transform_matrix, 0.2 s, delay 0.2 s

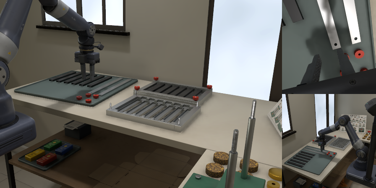R 553 -17 84, -1 -1 -100, 7 -100 1, 35. Base. Camera -505 -889 445, 83 46 -31, 49 -87 1
matrix: 0.998 0.069 -0.006 0.553 0.069 -0.998 -0.007 -0.017 -0.006 0.006 -1.000 0.084; gripper: 0.035
base: 0.000 0.000 0.000

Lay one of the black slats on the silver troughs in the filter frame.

matrix: 0.997 0.078 -0.007 0.577 0.078 -0.997 -0.007 0.080 -0.007 0.007 -1.000 0.084
